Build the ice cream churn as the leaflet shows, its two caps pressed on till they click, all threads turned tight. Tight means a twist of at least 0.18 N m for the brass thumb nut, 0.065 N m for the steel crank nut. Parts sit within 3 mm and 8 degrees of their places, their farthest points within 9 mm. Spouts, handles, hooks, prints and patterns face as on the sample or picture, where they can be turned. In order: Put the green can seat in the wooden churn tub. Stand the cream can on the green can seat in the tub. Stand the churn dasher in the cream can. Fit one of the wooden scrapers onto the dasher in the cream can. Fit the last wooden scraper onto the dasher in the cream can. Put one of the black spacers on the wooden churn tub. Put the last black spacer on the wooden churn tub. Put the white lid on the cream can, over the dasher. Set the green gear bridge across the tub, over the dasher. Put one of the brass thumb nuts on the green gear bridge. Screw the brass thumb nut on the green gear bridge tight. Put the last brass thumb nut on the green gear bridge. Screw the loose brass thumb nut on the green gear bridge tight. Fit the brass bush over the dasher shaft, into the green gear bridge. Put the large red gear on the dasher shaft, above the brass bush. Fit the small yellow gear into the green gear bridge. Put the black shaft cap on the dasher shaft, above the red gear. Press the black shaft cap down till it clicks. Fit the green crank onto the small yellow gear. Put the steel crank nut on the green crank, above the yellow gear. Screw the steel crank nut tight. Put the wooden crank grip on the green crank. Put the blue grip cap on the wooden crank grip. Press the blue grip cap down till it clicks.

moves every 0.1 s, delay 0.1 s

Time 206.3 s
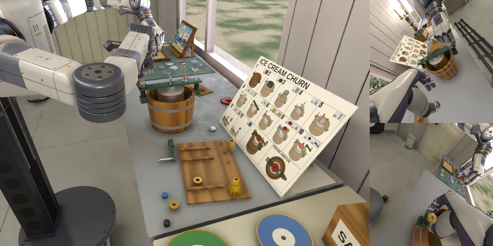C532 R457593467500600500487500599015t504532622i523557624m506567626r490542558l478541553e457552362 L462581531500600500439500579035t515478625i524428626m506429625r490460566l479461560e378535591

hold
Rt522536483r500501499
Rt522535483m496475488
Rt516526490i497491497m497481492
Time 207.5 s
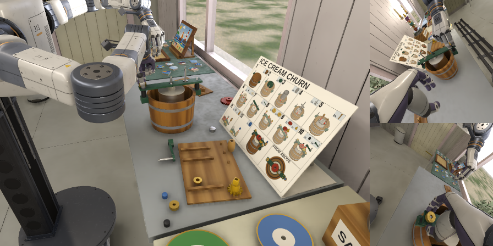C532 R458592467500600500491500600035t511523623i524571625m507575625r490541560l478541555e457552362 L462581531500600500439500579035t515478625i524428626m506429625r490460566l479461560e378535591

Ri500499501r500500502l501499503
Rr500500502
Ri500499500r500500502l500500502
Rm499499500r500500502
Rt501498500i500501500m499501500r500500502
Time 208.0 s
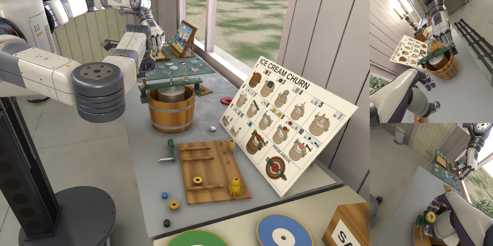C532 R458592467500600500491500600033t514523624i524571625m507571625r490540564l479539559e457552362 L462581531500600500439500579035t515478625i524428626m506429625r490460566l479461560e378535591

Ri500502500
hold
R500495500t500499500
R500486500
R500480500
R500479500e502486501
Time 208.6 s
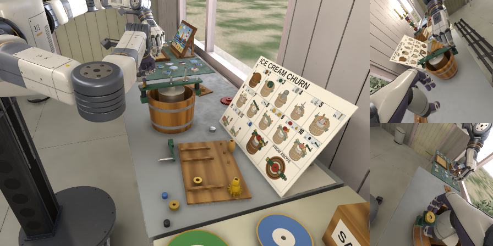C532 R458589467500600500491500600036t515521624i524572625m506572625r490540566l479539560e457550362 L462581531500600500439500579035t515478625i524428626m506429625r490460566l479461560e378535591

R499486500
R500492500
hold
hold
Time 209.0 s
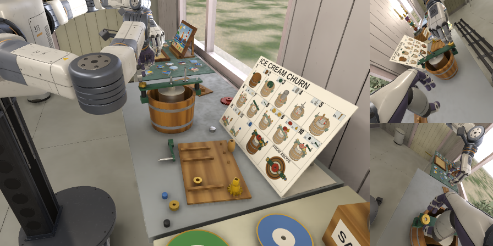C532 R458584467500600500491500600036t515521624i524572625m506572625r490540566l479539560e458547363 L462581531500600500439500579035t515478625i524428626m506429625r490460566l479461560e378535591

hold
B500500501
B500500508
B500500520
B500500535
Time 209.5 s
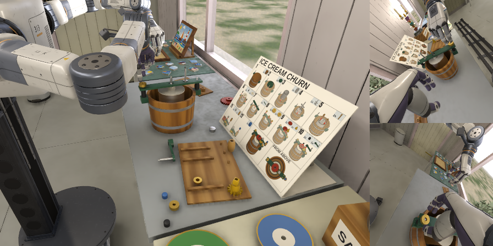C532 R458584469500600500490500599036t515521624i524572625m506572625r490540566l479539560e460547365 L461581532500600500438500579035t515478625i524428626m506429625r490460566l479461560e375535592

B500500548
B500500560
B500500568
B500500574
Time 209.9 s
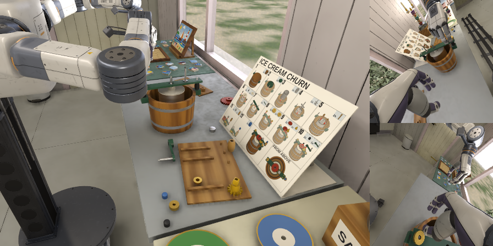C532 R455585481500600500478500598036t515521624i524572625m506572625r490540566l479539560e468547377 L450581545500600500429500571035t515478625i524428626m506429625r490460566l479461560e359535594

B500500578
B500500579
B500500577
B500500573
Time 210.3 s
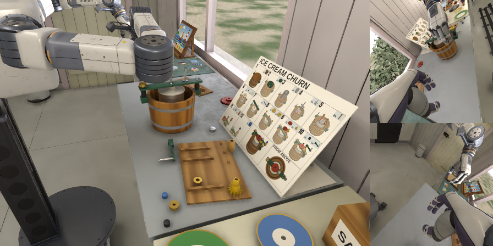C532 R444585505500600500455500589036t515521624i524572625m506572625r490540566l479539560e484547411 L424581566500600500414500551035t515478625i524428626m506429625r490460566l479461560e320535590

B500500566
B500500557
B500500546
B500500533
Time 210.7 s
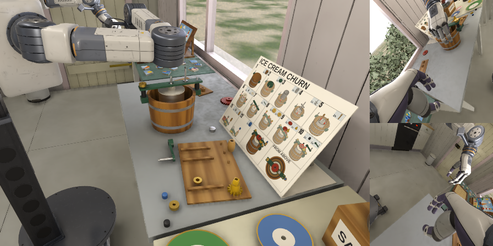C532 R432584521500600500439500580036t515521624i524572625m506572625r490540566l479539560e488547434 L402581577500600500406500535035t515478625i524428626m506429625r490460566l479461560e297535582

B500500519
hold
hold
hold
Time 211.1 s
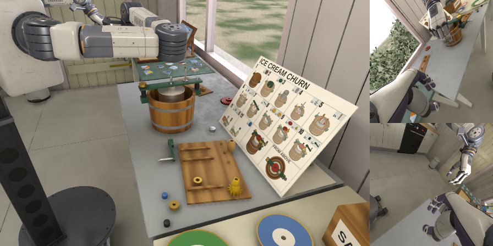C532 R429584525500600500436500576036t515521624i524572625m506572625r490540566l479539560e489547439 L395581579500600500405500530035t515478625i524428626m506429625r490460566l479461560e292535580

hold
hold
R501488498500499500500
R503477493500497500500
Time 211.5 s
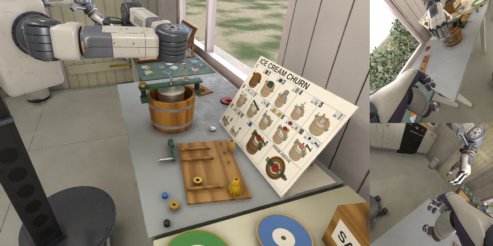C532 R429584524500600500436500577036t515521624i524572625m506572625r490540566l479539560e489547438 L396581579500600500405500530035t515478625i524428626m506429625r490460566l479461560e293535580

R508468480500496500500
R514471465500495500500
R521481449500494500500
R525495438500493500500
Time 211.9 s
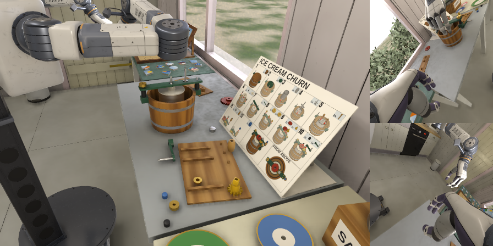C532 R432575518500600500432500574036t515521624i524573625m506572625r490540566l479539560e490544433 L396582579500600500405500530035t515478625i524428626m506429625r490460566l479461560e293535580

R526507433499493500500e496505424
R526514433499493500500e489503420
R526517434499493500500
R526518434499493500500
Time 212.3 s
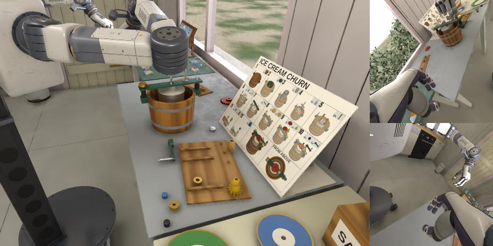C532 R442576491500600501425500567036t515521624i524573625m506572625r490540566l479539560e487545398 L396581579500600500405500530035t515478625i524428626m506429625r490460566l479461560e293535580

R527518434499493500500
R527518434499493500500
R526519435499493500500
R526519434499492500500
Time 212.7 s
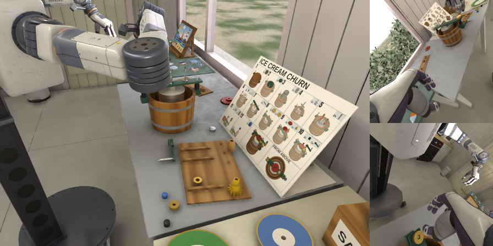C532 R452583466500600501420500560036t515521624i524573625m506572625r490540566l479539560e473542371 L396581579500600500405500530035t515478625i524428626m506429625r490460566l479461560e293535580

R526518435499493500500
R527518434499493500500e456484459
R527517435499493500500
R526518435499492500500
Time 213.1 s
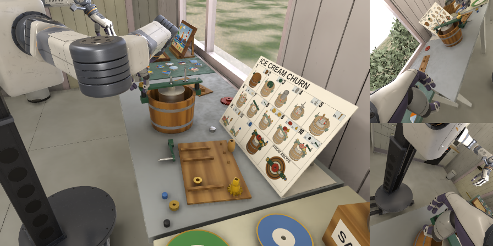C532 R460588445500600500415500553036t515521624i524573625m506572625r490540566l479539560e460537358 L396581579500600500405500530035t515478625i524428626m506429625r490460566l479461560e293535580

R526518435499492500500
R527518434499493500500
R527518434499493500500
R527518435499493500500e484495492
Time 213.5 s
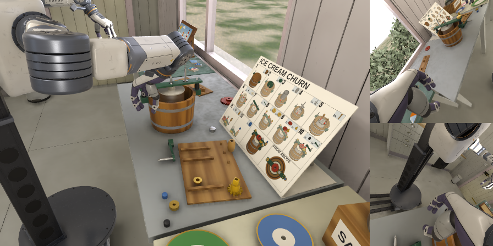C532 R471596417500600501410499544036t515521624i524573625m506572625r490540566l479539560e445531348 L396581579500600500405500530035t515478625i524428626m506429625r490460566l479461560e293535580

R527519434499492499500e488498494
R527519435499493499500
R527521435499493499500
R526525437499493500500
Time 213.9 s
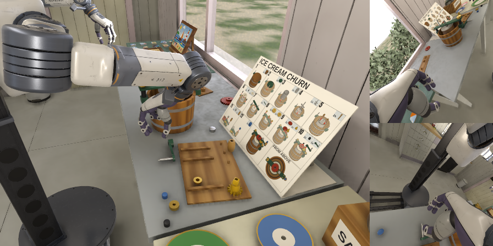C532 R479602395500600501407500536036t515521624i524573625m506572625r490540566l479539560e441530347 L396581579500600500405500530035t515478625i524428626m506429625r490460566l479461560e293535580

R525532441499492500500
R523539447499492500500
R518545458499493500500
R513547472499494499500
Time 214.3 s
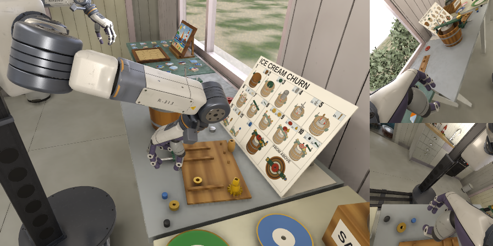C532 R489615370499600501404499527036t515521624i524573625m506572625r490540566l479539560e447532349 L396581579500600500405500530035t515478625i524428626m506429625r490460566l479461560e293535580

R507542485499496499500
R504533494499497499500
R501519499
hold
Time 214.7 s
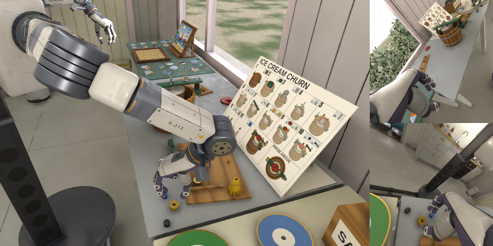C532 R492629365500600500402500522036t515521624i524573625m506572625r490540566l479539560e453535353 L396581579500600500405500530035t515478625i524428626m506429625r490460566l479461560e293535580

R500501500
hold
hold
R501504500
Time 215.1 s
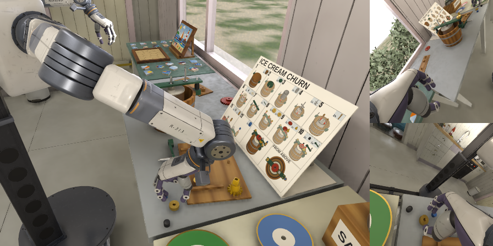C532 R492630365500600500402500522036t515521624i524573625m506572625r490540566l479539560e453535353 L396581579500600500405500530035t515478625i524428626m506429625r490460566l479461560e293535580

R501508500
R501514500
R501517500t500505500i500495500m500495500
R500517500
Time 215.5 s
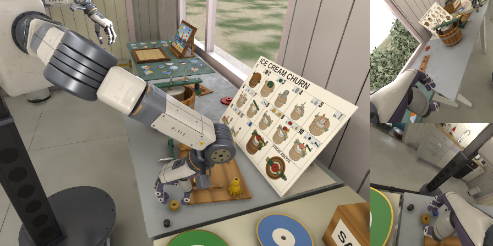C532 R492634365500600500402500522036t515521624i524572625m506572625r490540566l479539560e455536354 L396581579500600500405500530035t515478625i524428626m506429625r490460566l479461560e293535580

R500514500i500495500
R500508500t500504500i500495500m500495500
Ri500495500
Rt500504500i500495500m500495500
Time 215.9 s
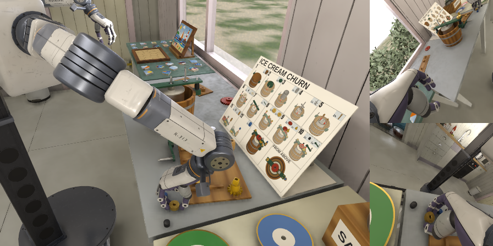C532 R492638365500600500402500522023t515527624i524565625m506565625r490540566l479539560e458538356 L396581579500600500405500530035t515478625i524428626m506429625r490460566l479461560e293535580

Rt500501500i500499500m501500500
Rt500505499i499499499m500499499l500500499
R500495500t501509497i499497498m500497498r500500497l501500498
R500486500t501512497i499495499m500494498l501500497
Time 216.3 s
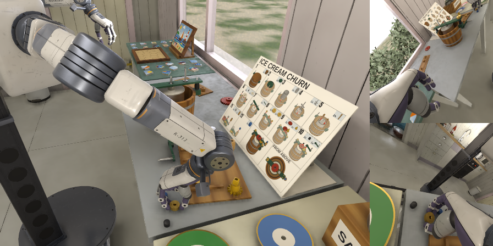C532 R492638365500600500402500522022t515528624i524564625m506565625r490540565l479539559e457538356 L396581579500600500405500530035t515478625i524428626m506429625r490460566l479461560e293535580

R500473503500501500500r500500497
R501461508500503500500i499494499r500500497l501500497e481493487
R502454519500505500500r500500497
R505449532500506500500r500500497l500500498
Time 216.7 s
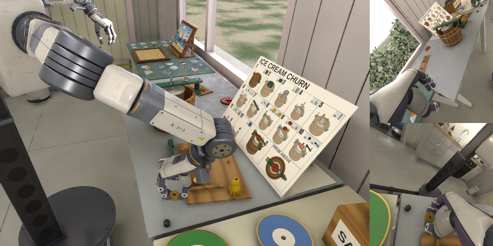C532 R492627366500600500403500524021t515529624i524564626m507564625r490540562l479539556e453535353 L396581579500600500405500530035t515478625i524428626m506429625r490460566l479461560e293535580

R507451546500507500500r500500497l500500498
R509456555500507501500
R510463562500508501500r500501498l500501498
R510468566500508500500
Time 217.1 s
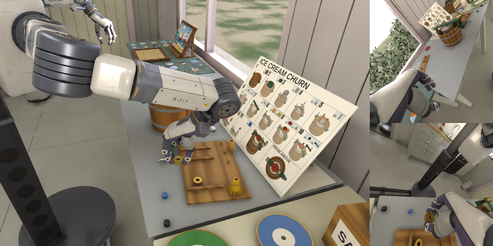C532 R496608387500600500406500534021t515529624i523564625m507564625r491540558l479539553e451534352 L396581579500600500405500530035t515478625i524428626m506429625r490460566l479461560e293535580

R510472567500508500500
R510474568500507500500r499501499l500501499
R510475568500507500500
R510475569501507500500
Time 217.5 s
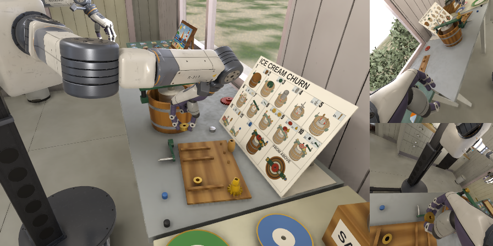C532 R500597412500600499409501542021t515529624i523564625m507564625r490541557l478541552e461538358 L396581579500600500405500530035t515478625i524428626m506429625r490460566l479461560e293535580

R511475568501508500500r500501499l500501499
R511474568501508500500
R511474569500508500500
R510474569500507500500
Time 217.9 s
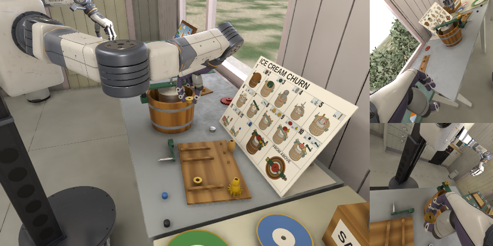C532 R503589435500600500414500550021t515529624i523564625m507564625r490542556l478542551e469541367 L396581579500600500405500530035t515478625i524428626m506429625r490460566l479461560e293535580

R510474569500507500500e530505545
R510475569501507499500e528500549
R511479569500508499500
R511485571500508499500
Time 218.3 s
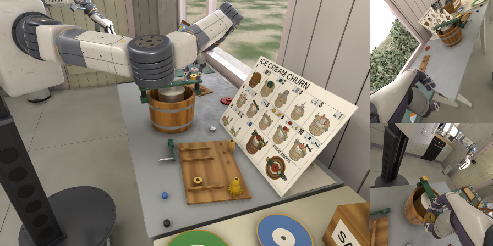C532 R508578464500600499419501559021t515529624i523564625m507564625r490542556l478542551e483543389 L396581579500600500405500530035t515478625i524428626m506429625r490460566l479461560e293535580

R509498564500507500500
R508515553501506500500
R506528535501505500500
R503532518501504499500
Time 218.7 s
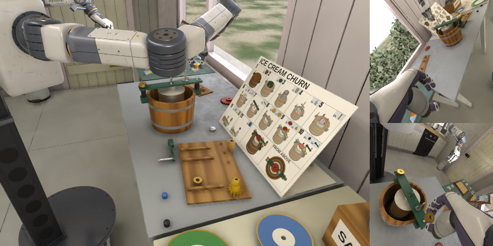C532 R511580484500600499424501565021t515529624i523564625m507564625r490542556l478542551e488544403 L396582579500600500405500530035t515478625i524428626m506429625r490460566l479461560e293535580

R501525505e500505500
hold
R500504499
R500500500500500500500
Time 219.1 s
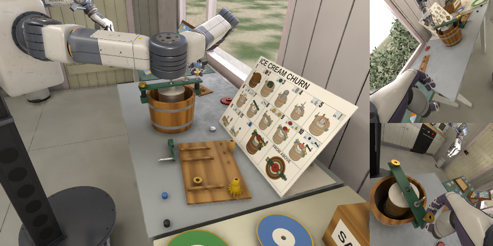C532 R511588487501600500426501567021t515529624i523564625m507564625r490542556l478542551e489547406 L396581579500600500405500530035t515478625i524428626m506429625r490460566l479461560e293535580

hold
hold
R500501499
R500502499500501501500
R500504499
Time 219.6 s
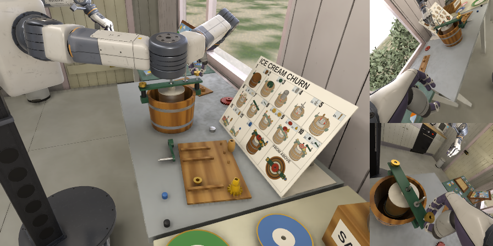C532 R511588487501600499426501567021t515529624i523564625m507564625r490542556l478542551e488547406 L396581579500600500405500530035t515478625i524428626m506429625r490460566l479461560e293535580

R500506500
R500508500
R500509500
hold
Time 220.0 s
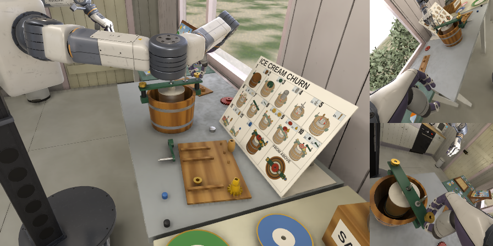C532 R511591486500600499427500568021t515529624i523564625m507564625r490542556l478542551e488548406 L396581579500600500405500530035t515478625i524428626m506429625r490460566l479461560e293535580

hold
hold
R500501500500522500500
R500501499500545500500
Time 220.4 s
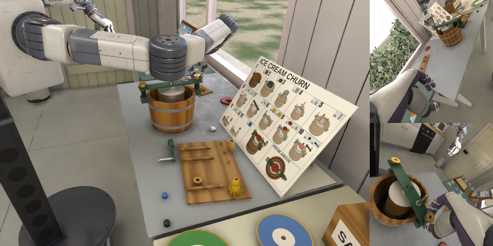C532 R511592487500600500427500568021t515528624i523564625m507564625r490542556l478542551e488548404 L396581579500600500405500530035t515478625i524428626m506429625r490460566l479461560e293535580

R500500499500558499500
R500500499500558499500
R500501500500555500500e487490466
R500500499501552500500
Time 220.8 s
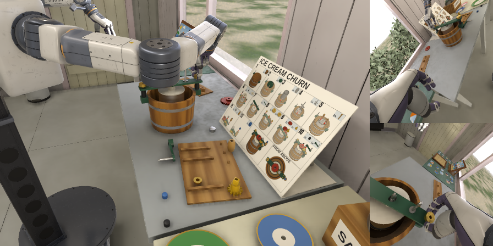C532 R511592486500600499481501598021t515529624i524564625m507565625r490542556l478542551e484547391 L396581579500600500405500530035t515478625i524428626m506429625r490460566l479461560e293535580

R500500499501544500500t501506499i500497499m499496499r500501500
R500500500501527499500t500501500i500499500m500499500r500501500
R500500500500512500500t500498500i500501500m500501500r500499500
Rt500497500i500504500m500504500r500499500
